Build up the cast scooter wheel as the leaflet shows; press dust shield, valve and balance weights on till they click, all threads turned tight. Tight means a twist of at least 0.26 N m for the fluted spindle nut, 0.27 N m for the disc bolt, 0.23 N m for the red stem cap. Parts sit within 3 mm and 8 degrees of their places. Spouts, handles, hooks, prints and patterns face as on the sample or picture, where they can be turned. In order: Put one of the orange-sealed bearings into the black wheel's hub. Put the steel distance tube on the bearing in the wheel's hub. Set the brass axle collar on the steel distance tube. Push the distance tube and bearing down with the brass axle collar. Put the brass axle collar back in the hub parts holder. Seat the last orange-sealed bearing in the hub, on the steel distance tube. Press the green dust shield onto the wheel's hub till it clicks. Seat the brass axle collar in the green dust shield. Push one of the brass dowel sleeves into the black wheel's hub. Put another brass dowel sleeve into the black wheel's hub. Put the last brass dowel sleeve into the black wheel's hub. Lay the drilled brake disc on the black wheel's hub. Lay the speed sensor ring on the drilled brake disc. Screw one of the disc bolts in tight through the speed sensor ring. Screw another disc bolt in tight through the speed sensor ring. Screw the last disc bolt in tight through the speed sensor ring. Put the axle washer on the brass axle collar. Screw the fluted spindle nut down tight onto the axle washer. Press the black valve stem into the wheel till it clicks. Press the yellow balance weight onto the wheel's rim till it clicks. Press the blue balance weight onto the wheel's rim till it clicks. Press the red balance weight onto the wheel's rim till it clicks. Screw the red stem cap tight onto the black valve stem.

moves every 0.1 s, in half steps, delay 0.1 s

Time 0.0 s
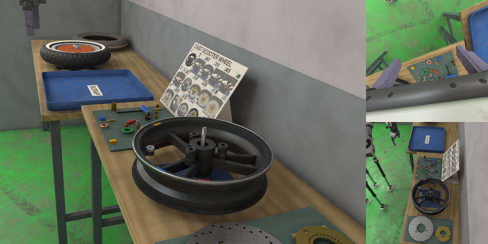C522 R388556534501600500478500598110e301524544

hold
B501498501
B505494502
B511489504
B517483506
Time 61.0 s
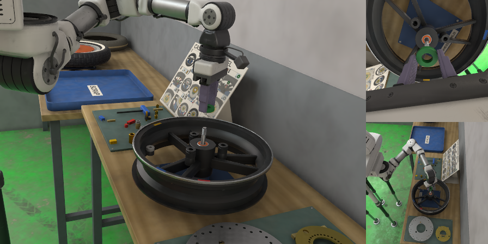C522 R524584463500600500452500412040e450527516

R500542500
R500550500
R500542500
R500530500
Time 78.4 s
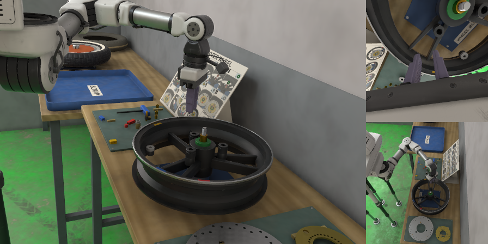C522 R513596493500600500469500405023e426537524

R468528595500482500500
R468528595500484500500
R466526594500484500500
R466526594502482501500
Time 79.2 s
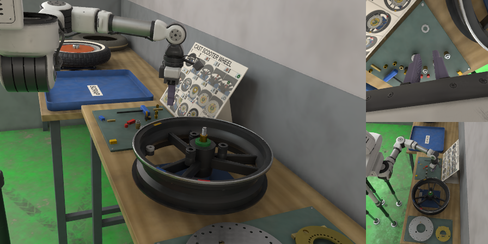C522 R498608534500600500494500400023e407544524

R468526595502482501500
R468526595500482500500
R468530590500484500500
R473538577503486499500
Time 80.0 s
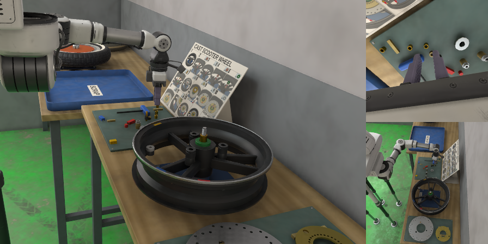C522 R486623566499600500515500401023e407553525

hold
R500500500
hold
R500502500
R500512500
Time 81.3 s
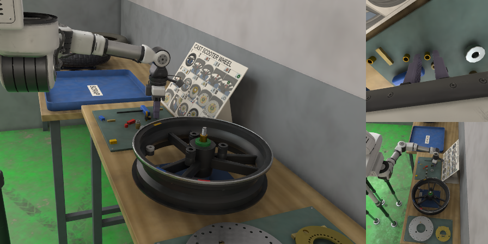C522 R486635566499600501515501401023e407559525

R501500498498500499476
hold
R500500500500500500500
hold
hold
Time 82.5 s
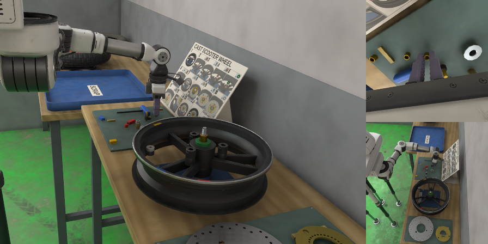C522 R486630566499600500515500401011e407555525

R506416483e494464498
R518416464
R531438435
R542462413
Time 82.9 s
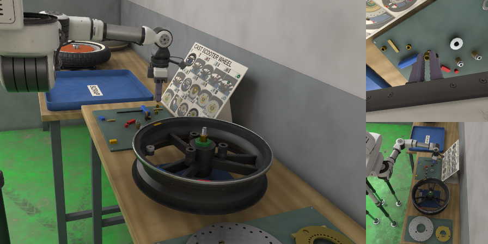C522 R489613560500600501515501401011e406547524

R545474404
R545476404
R545476404
R546476402
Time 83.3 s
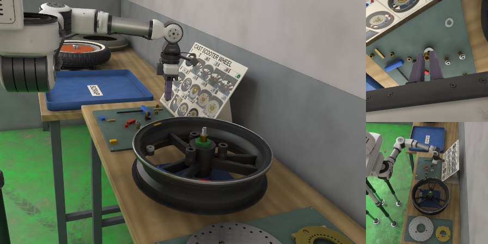C522 R499607540500600501515501401011e411542524

R545476404
R547476404
R545476404
R545476404
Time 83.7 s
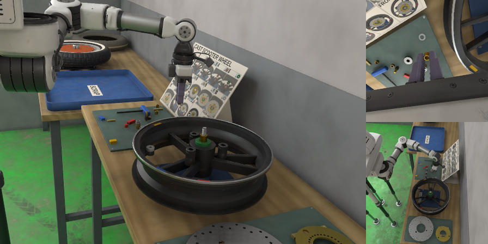C522 R508602521500600501515501401011e418539524

R547474404
R546476402
R545476404
R545476404e573486483
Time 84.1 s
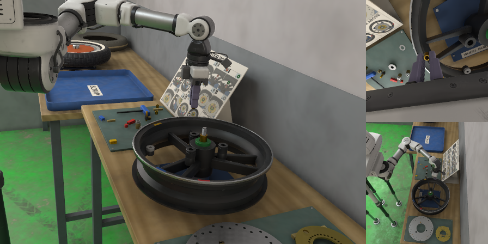C522 R520596497500600501515501401011e435534522

R547476404e576490480
R547476404
R545482404
R544496407
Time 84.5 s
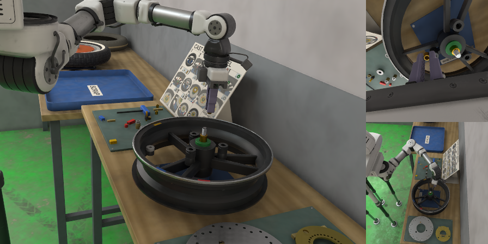C522 R530590476500600500515500401011e452531516

R534528427
R523556451
R513556477
R505540493
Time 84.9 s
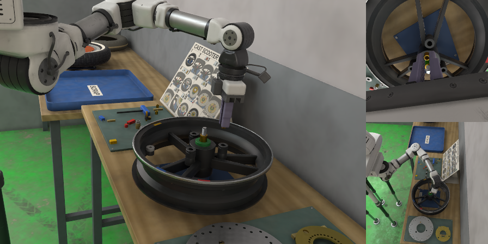C522 R537598462500600500515500401011e463534512

R500520500
hold
hold
hold
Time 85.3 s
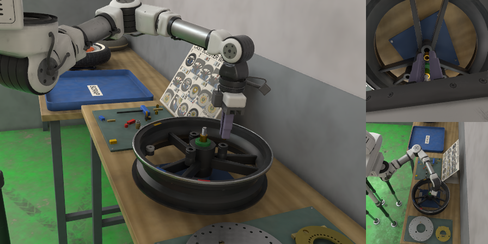C522 R537602462500600500515500401011e463535513

R500508500
R500518500
R500522500
R500518500
R500516500
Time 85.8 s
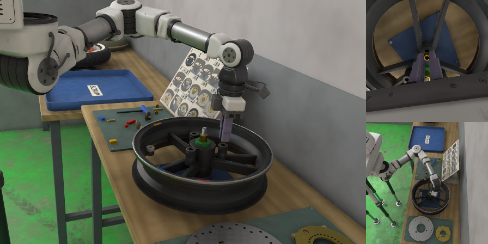C522 R537605462500600500515500401011e463537513

R500516500
R500516500
R500522500
R500522500500500500500
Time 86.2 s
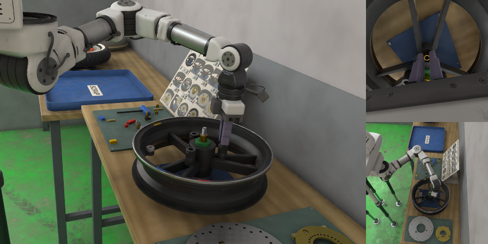C522 R537607461501600500515500401011e463538513

hold
hold
R500514500
R500510500
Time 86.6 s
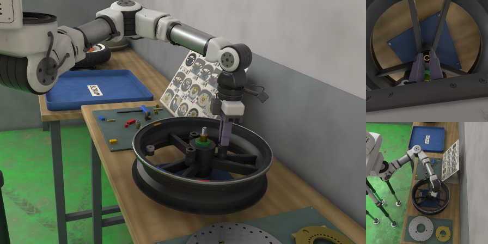C522 R537607461501600501515500401011e463537513

R500504500
R500500500499500502511
hold
R500498500
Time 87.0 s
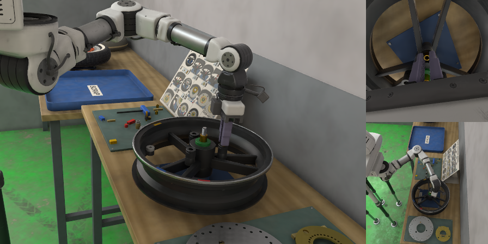C522 R537607461500600500515500401011e463537513

hold
hold
hold
hold
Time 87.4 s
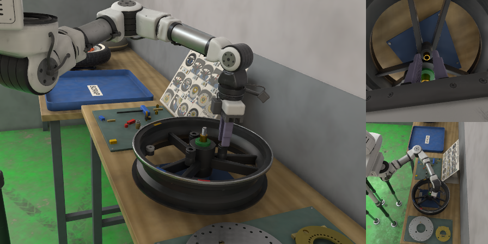C522 R537607461500600500514500401022e463537513

hold
R500494500
R500488500
R500488500
R500490500
R500494500
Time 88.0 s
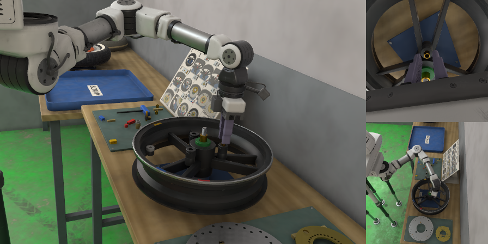C522 R537605461500600500514500401022e463536513

hold
R500500500500500500478
hold
hold
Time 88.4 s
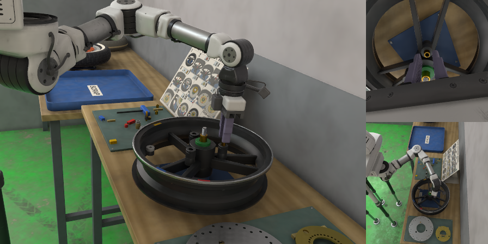C522 R537604462500600500515500401016e463536513

hold
hold
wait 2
R500508500
R500516500
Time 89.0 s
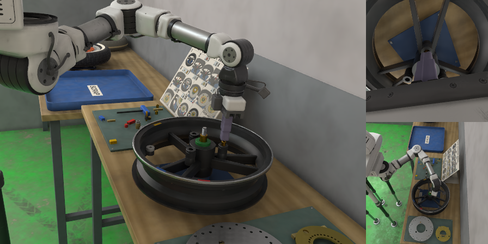C522 R538604462500600500515500401000e463536513

R500522500
R500524500
R500534500
R500540500
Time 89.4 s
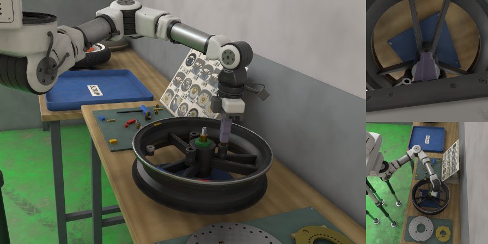C522 R537606462501600500515500401000e463537513

R500540500
hold
hold
R500522500
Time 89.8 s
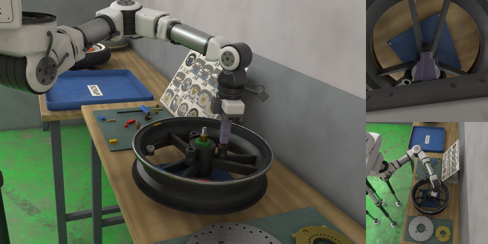C522 R537606461501600501515501401000e464537513

R500504500
R500474500
R500442500
R497422501
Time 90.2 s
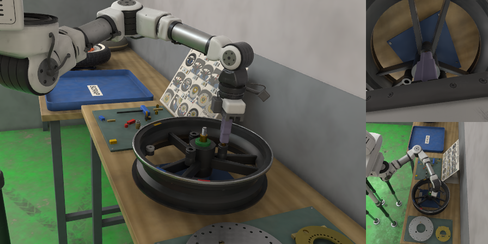C522 R538603461500600500514500401000e463534512

R495428507500500500524
R482458540
R469490576e439506530
R460510594
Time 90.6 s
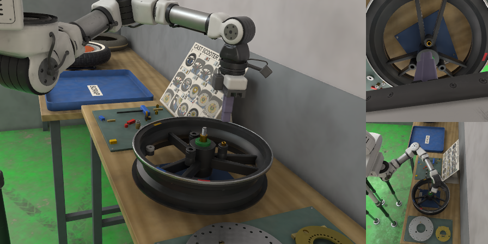C522 R535590467500600501515500401000e455530515

R457522597
R457526597
R458526600
R458526600
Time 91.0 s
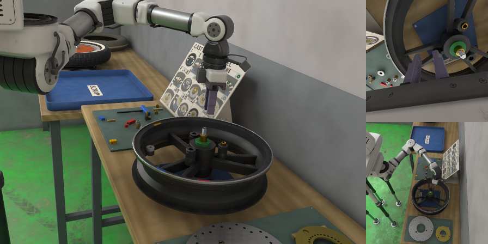C522 R525595489500600500514500401024e438534521

R459526598
R457524597
R457524597
R459524598
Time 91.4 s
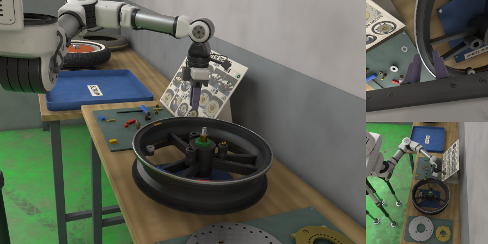C522 R515600510500600500514500401024e424538524

R459524598
R458526600
R459526598
R459524598
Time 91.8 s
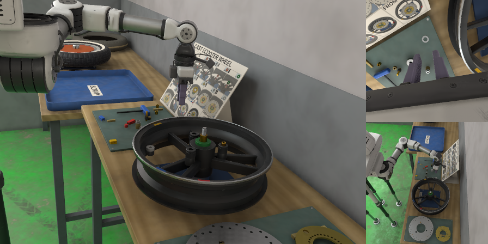C522 R506606532500600500514500401024e415542524

R458524600
R458524600
R457524597
R459524598
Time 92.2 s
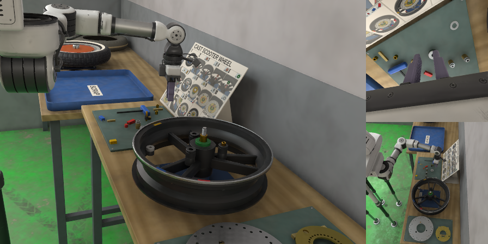C522 R496611554500600500514500401024e410546525

R459526596
R464536585
R473546567
R486544537
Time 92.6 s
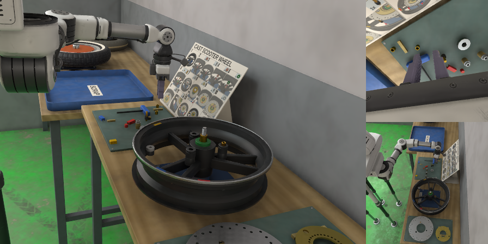C522 R487618573500600500515500401024e411552525

R495534513
R499520502
hold
hold
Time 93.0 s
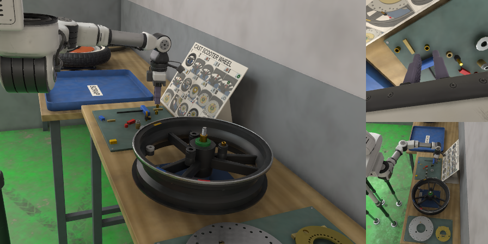C522 R486624576499600500514500401024e412554525

hold
R500510500
R500524500
R502538501
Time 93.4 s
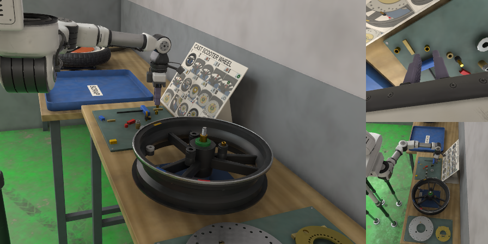C522 R486627576499600500514500401024e412556525

R502546501
R500538500
R500522500
R500508500
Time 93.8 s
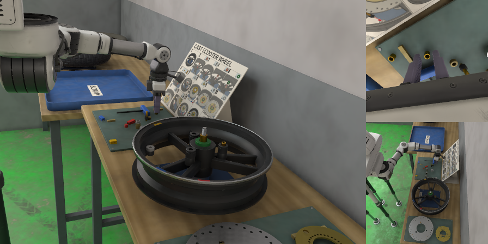C522 R486634576499600500514500401024e413559525

hold
R500500500500500500476
hold
hold
hold
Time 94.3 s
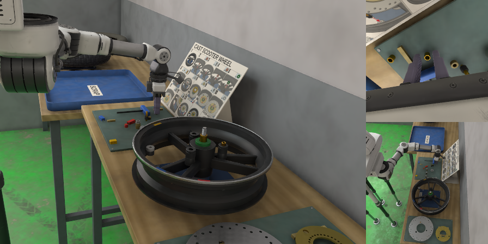C522 R486635576499600500514500401013e413560525

hold
hold
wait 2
R500486500
R500470500
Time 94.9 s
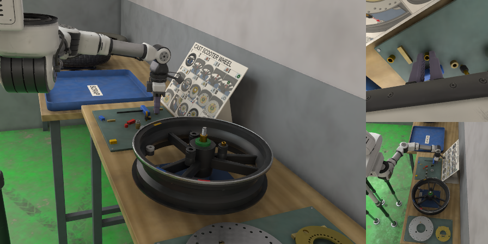C522 R486634576499600500514500401011e413559525

R500448500
R500430496
R503416480
R507416458e481460495
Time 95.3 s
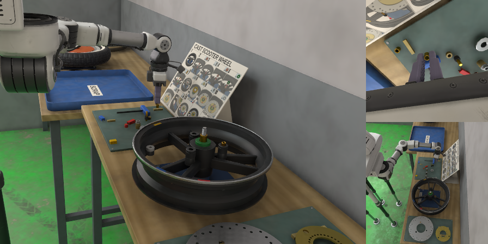C522 R487619574500600501515501401011e411551525

R514440428e476472495
R521466405
R524476398
R523478395
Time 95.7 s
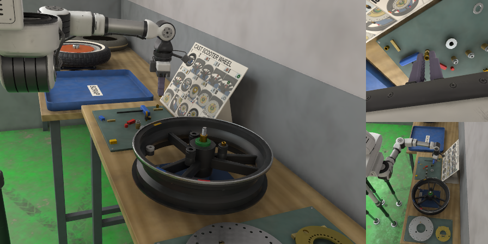C522 R491609556500600501514501401011e406545524

R523478395
R523478395
R523478395
R523478395
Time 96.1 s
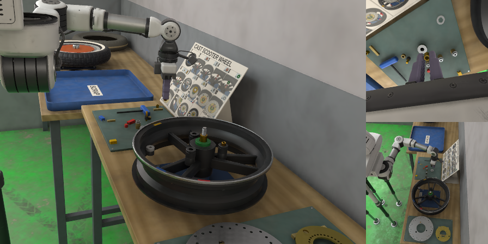C522 R496604533500600501515501401011e406541523

R523478395
R523480395
R524478398
R525478396
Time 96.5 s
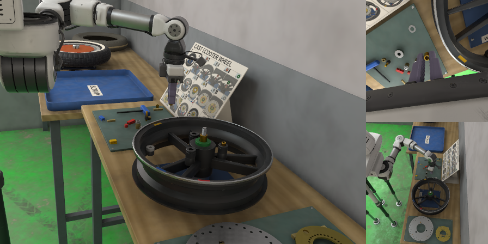C522 R502599510500600501515501401011e412536523

R523478395
R522476397
R522478397
R522478397e563484492
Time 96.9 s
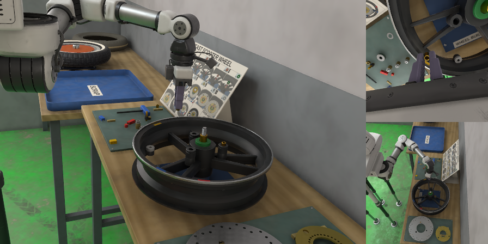C522 R507594487500600501515501401011e423530522

R522478397
R524478398
R524486398
R523498400e584506483
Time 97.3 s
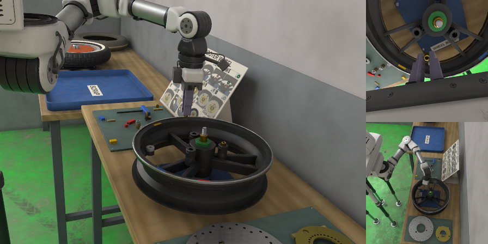C522 R512590465500600501514501401011e439526518

R516530423e576540492
R513558449e555544497
R505556474e528530500
R501538492e510518502
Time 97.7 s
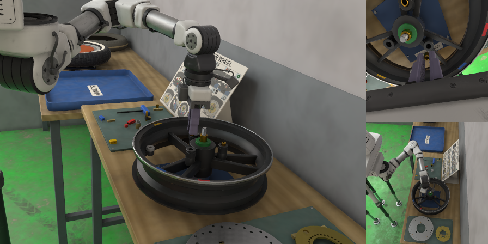C522 R515599452500600500515500401011e452533517

R500518500e501510503
hold
hold
hold
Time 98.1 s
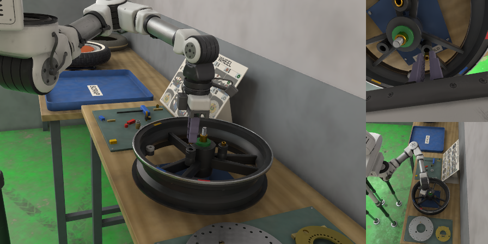C522 R515601452500600500514500401011e452534517

R500508500
R502518501
R502522501
R502520501
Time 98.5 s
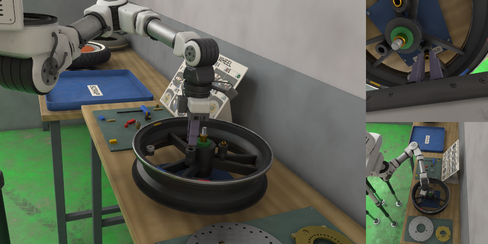C522 R515605452500600500514500401011e453536517

R500516500
R500516500
R500516500
R500522500500500500500
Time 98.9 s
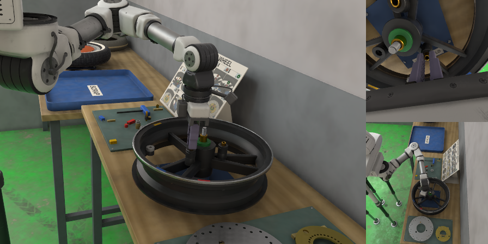C522 R515607452501600500514500401011e453537517

R500518500
hold
hold
R500506500
R500500500500500500511
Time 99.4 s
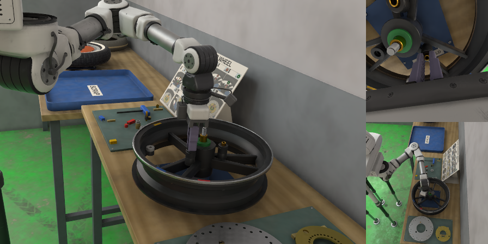C522 R515608452501600500514500401011e453537518

hold
hold
hold
hold
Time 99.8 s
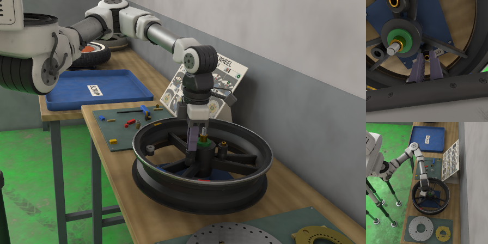C522 R515608452501600501514500401022e453537518

hold
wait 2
R500486500
R500472500
R500454500
